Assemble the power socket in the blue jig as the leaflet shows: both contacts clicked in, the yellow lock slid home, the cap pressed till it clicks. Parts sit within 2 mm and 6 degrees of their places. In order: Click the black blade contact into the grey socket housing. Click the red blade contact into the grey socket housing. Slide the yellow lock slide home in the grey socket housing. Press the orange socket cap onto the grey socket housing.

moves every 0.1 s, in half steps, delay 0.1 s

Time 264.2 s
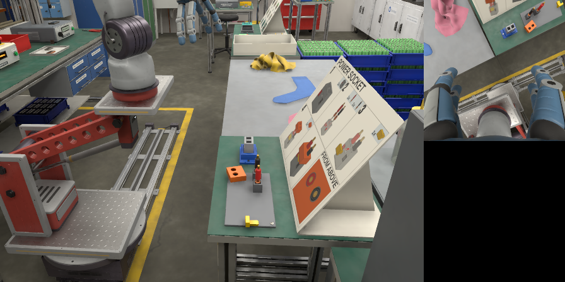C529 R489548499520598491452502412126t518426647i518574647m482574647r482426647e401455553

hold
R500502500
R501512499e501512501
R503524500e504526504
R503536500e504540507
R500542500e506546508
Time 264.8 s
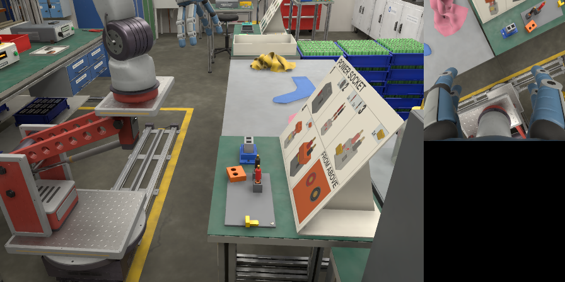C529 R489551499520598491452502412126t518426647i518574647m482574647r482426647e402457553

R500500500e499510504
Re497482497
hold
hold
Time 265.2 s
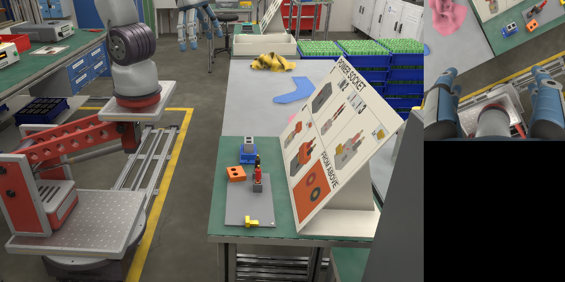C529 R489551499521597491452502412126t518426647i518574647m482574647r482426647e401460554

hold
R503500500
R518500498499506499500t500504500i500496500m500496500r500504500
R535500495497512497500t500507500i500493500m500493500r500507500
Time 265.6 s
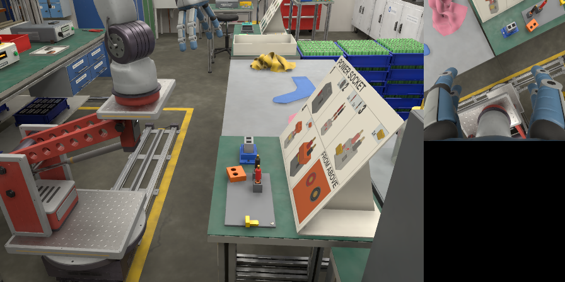C529 R489552499520598491452502412126t518426647i518574647m482574647r482426647e402459553

R556500484497520494500t500510500i500490500m500490500r500510500
R569502474496526493500t500510500i500490500m500490500r500510500
R574502457494532492500t500509500i500490500m500490500r500510500
R567502445493534490500t500507500i500489500m500489500r500510500
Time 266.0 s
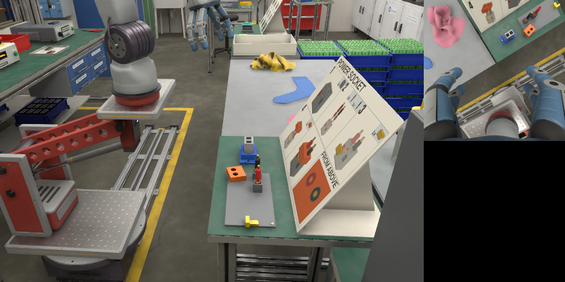C529 R499553496522597486441501419111t518437647i518563647m482563647r482437647e409457547

R558502431491536492500t500505500i500489500m500489500r500511500
R549502420491536492500t500505500i500489500m500489500r500511500
R540502411490536493500t500506500i500489500m500489500r500511500
R534502406490536493500t500507500i500489500m500489500r500511500
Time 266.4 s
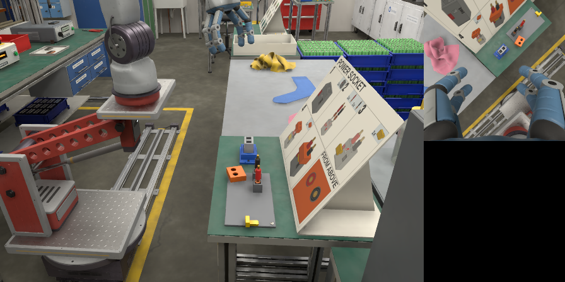C529 R511553483522595476424501435090t518445647i518550647m482550647r482449647e422454540

R530502402489536495500t500508500i500489500m500489500r500511500
R527500396489536495500t500509500i500489500m500489500r500511500
R524500396489536495500t500509500i500488500m500488500r500512500
R524502396487536496500t500509500i500488500m500488500r500512500
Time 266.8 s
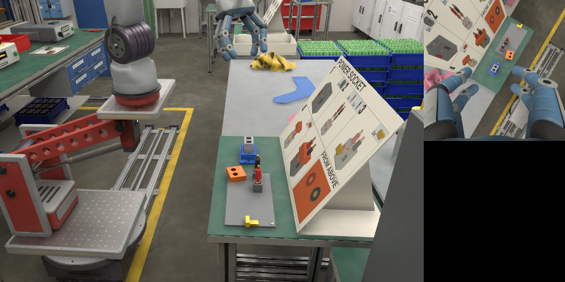C529 R518553463518592465410501456067t518454647i518537647m482537647r482462647e435455532

R524502402489534497500t500509500i500488500m500488500r500512500
R522502410490532499500t500510500i500494500m500494500r500507500
R518500426490526499500t500510500i500494500m500494500r500506500
R514500442493520499500t500511500i500496500m500496500r500505500
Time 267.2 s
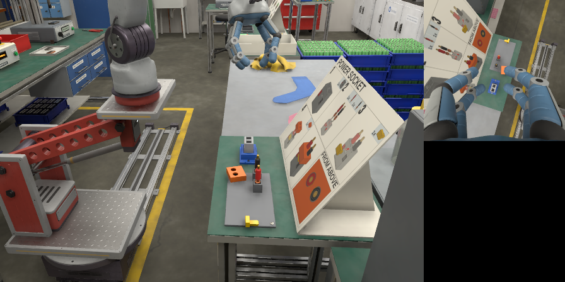C529 R522554443510589455402500479043t518466647i518524647m482524647r482475647e447457522

R509500462494514500500
R505500477496508499500t500506500
R503500491t500503499i500496499m500496499r500504499
Rt500507497i500489496m500489496r500510496
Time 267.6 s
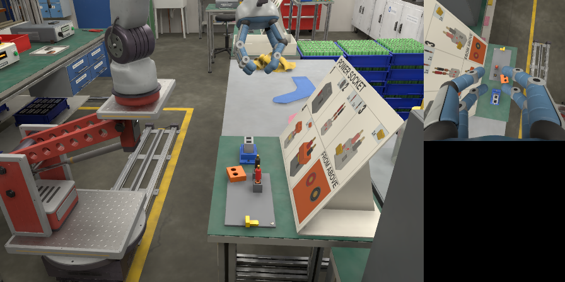C529 R524554434505587451401500489028t518477647i518521647m482521647r482480647e453459517

Rt500502500i500500499m500500499r500499500
R500500500i500503501m500503501
hold
R501502499
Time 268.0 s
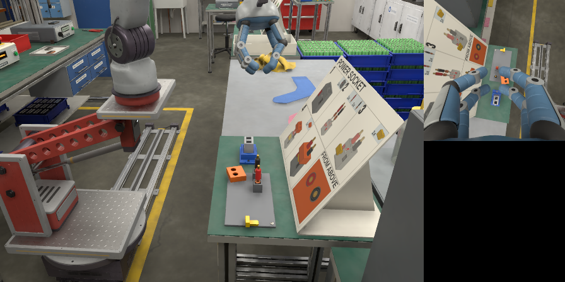C529 R524554434506587450401500489021t518480646i518517646m482517646r482482646e453459517

R501510499e504510498
R501524499e506522500
R501538501e506536503
R500546500e506542503
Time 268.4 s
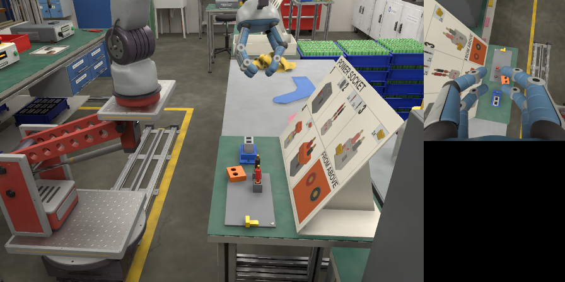C529 R525556433506587450401500489024t518480647i518520647m482520647r482480647e454461517

R500554500e508546500
R500554500e508544500
R500550500e507542501
R500544500e504542501
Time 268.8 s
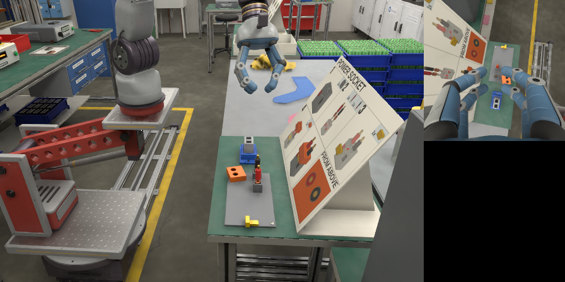C529 R525566433506587451401500489024t518480647i518520647m482520647r482480647e455470518

R500544500e504542501
R499542501e503542503
R497544500e503542503
R499544501e504544501
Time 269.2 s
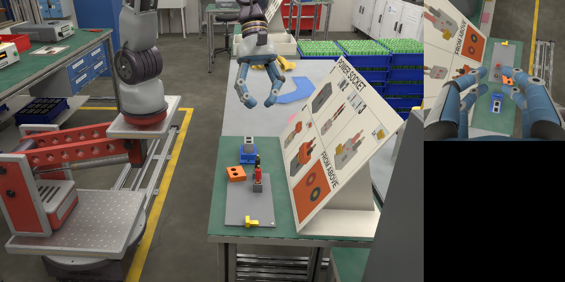C529 R525575433506587450401500489024t518480647i518520647m482520647r482480647e456478518

R500544500e504544501
R500540500e501544501
R499544499e503544500
R499544499e503544500
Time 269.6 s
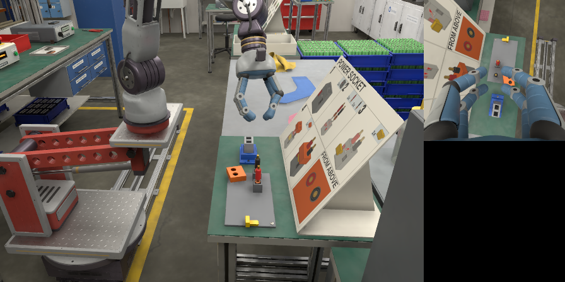C529 R525584433506587450401500489024t518480647i518520647m482520647r482480647e456486518

R500544500e503544500
R499544501e501544501
R499544501e500544500
R499538499e499544501
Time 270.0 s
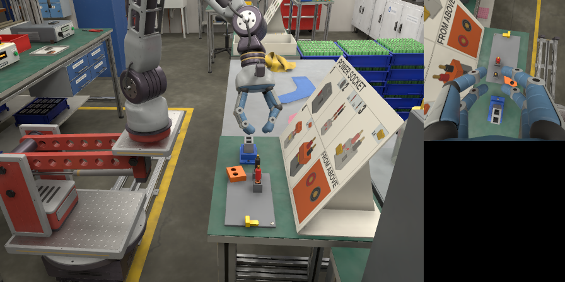C529 R525593433506587450401500489024t518480647i518520647m482520647r482480647e456495519

R500528500e497542503
R500516500e497528503
hold
R500500500500502500500
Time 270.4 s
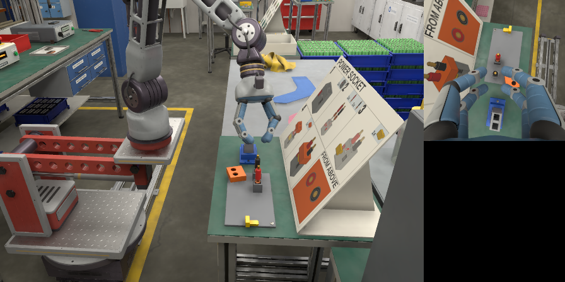C529 R524599433506587450401500489024t518480647i518520647m482520647r482480647e455503519

hold
hold
hold
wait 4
R500514500
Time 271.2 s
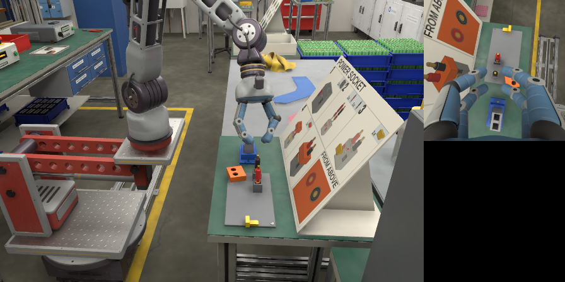C529 R524599433505587450401500490024t518480647i518520647m482520647r482480647e456503519

R499530499
R499546499501500501500
R497554500
R499552499
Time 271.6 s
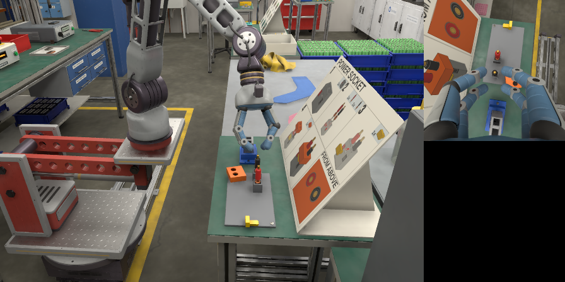C529 R524605433505587451401500490024t518480647i518520647m482520647r482480647e457503518

R499542499t500502500i500498500m500498500r500502500
R500528500t500506500i500494500m500494500r500506500
R500516500
R500508500t500506500i500494500m500494500r500506500
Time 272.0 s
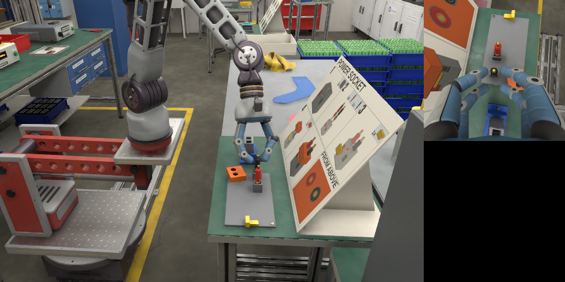C529 R524613433505587451401500490018t518483647i518517647m482517647r482483647e461505515

Rt500506500i500494500m500494500r500506500
Rt500506500i500494500m500494500r500506500
Rt500500499i500499500m500494500r500506500
Ri500499499m500494500r500506500
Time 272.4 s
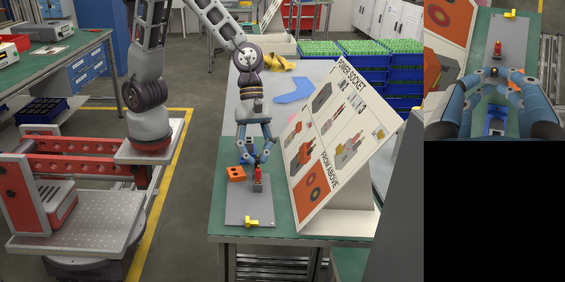C529 R524613433505587451401500490010t518488648i518514648m482510647r482490647e461505514

Rt500503499i500495498m500498499r500502499
R500500500t500513496i500484494m500488494r500512494
Rt500521491i500473487m500478486r500522486
Rt500525487i500466480m500471481r500529481
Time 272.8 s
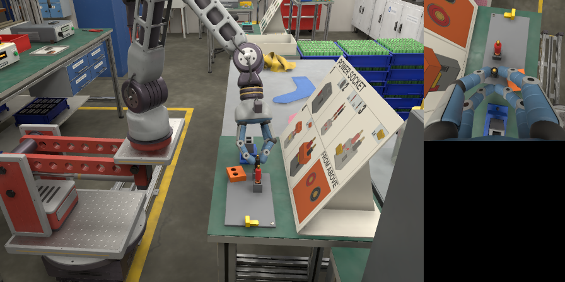C529 R524613433505587451401500490008t518489647i518513647m482506646r482494646e461505514

hold
Ri500466480m500473483r500527483
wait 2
R500482500
R499464501499498501500
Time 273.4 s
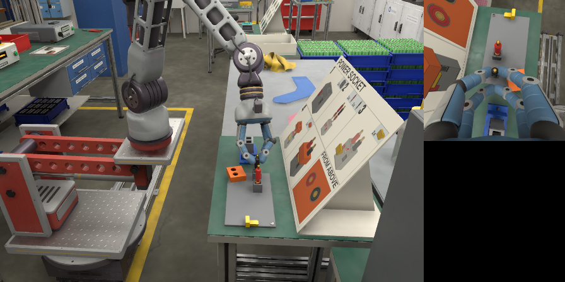C529 R524613433505587451401500490006t518490647i518512647m482505645r482495645e461505514

R497442506500490500500
R495438511500480500500
R490450516500472500500
R489474520499464501500
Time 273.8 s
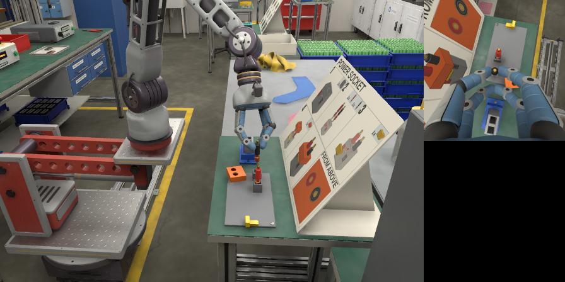C529 R523602435509587451402499481006t518490647i518512647m482505645r482495645e456503519

R489488520500462500500
R489492520500460500500
R489498520501460501500
R489500520501460501500
